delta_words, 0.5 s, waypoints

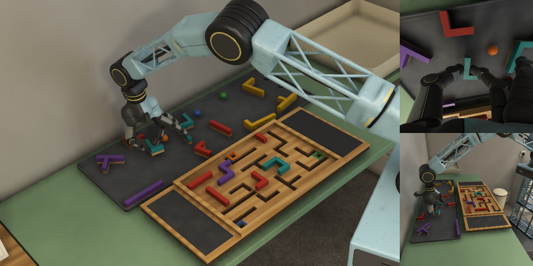R -240 1177 1484, 8 100 4, 88 -9 47, 9, tips 0 -16 176, 30 111 168, 0 16 178, -30 111 168. Base. Camera 1231, -4 61 79, 100 7 0

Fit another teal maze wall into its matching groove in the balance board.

R right 135 up 45 near 20 tipaway 3 ccw 4 tipright 3 close 9t500504498i500490505m500492497r500493504 B500500500
